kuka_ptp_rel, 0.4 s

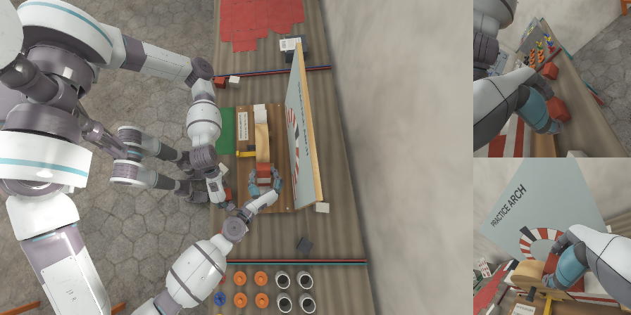R joints 44 66 -67 113 149 -3 -13, 573 -136 194, 0 93 -36, 100 -1 -1, 49, tips 21 21 153, 30 90 154, 6 91 154. L joints 45 20 -77 117 28 -66 -1, 398 -198 64, 24 3 -97, -12 99 0, 64, tips 22 -15 153, 30 -101 155, 5 -99 155. Torso joints 563. Base. Camera 557 -330 1024, -10 30 -95, 99 -2 -11

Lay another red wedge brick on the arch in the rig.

R: PTP_REL {A1 -0.03, A2 -0.14, A3 0.04, A4 -0.21, A5 -0.03, A6 -0.10, A7 0.00}
R: GRIP(33.6)
L: PTP_REL {A1 -0.86, A2 0.23, A3 -0.34, A4 -0.93, A5 -1.11, A6 1.75, A7 -0.36}
L: GRIP(49.5)
L: SET_thumb({thumb_x 0.2, thumb_y -5.2, thumb_z 0.0})
L: SET_index({index_x -0.1, index_y 7.6, index_z 0.0})
L: SET_middle({middle_x 0.0, middle_y 7.7, middle_z 0.0})
